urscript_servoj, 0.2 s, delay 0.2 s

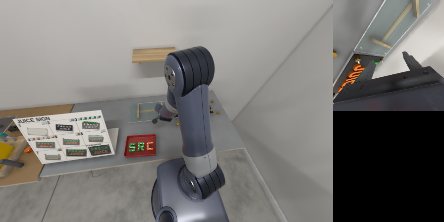R joints -18 36 118 32 -25 16, 520 101 132, 75 1 -67, 36 83 42, 80. Torso joints 590. Base. Head -8 52. Camera 15 144 749, 61 -9 -79, -14 -99 0
servoj([-0.3218, 0.6311, 2.0626, 0.5645, -0.4322, 0.2847])
rq_move(69)
set_torso([0.590])
set_base([0.000, 0.000, 0.0000])
set_head([-0.1390, 0.9093])

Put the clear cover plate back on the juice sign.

servoj([-0.4676, 0.6638, 2.0999, 0.6477, -0.6206, 0.6181])
set_base([0.000, 0.000, 0.0001])
set_head([-0.1378, 0.9087])
